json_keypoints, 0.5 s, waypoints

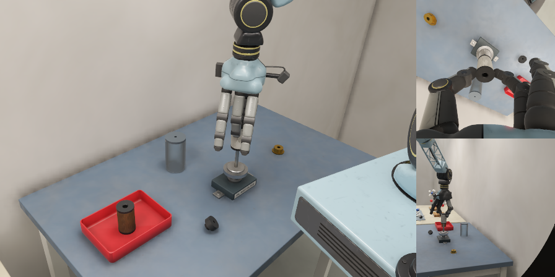R 470 155 997, 0 0 -100, -75 66 0, 32, tips 0 -30 175, 30 99 175, 0 25 177, -30 99 175. Camera -181 629 1453, 73 -43 -53, -48 -87 5
{"arm": {"points": [470.6, 155.4, 1116.6, 489.6, 137.7, 996.6, 450.8, 172.2, 996.6], "thumb": [0.0, -30.1, 174.6], "index": [30.3, 99.5, 174.8], "middle": [0.0, 25.2, 177.2], "ring": [-30.3, 99.4, 174.8]}}

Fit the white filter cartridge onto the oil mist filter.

{"arm": {"points": [469.7, 154.2, 1065.9, 482.8, 141.8, 945.8, 455.0, 166.5, 946.0], "thumb": [0.0, -11.2, 168.4], "index": [30.3, 99.3, 174.9], "middle": [0.0, -3.9, 165.3], "ring": [-30.3, 99.3, 175.0]}}
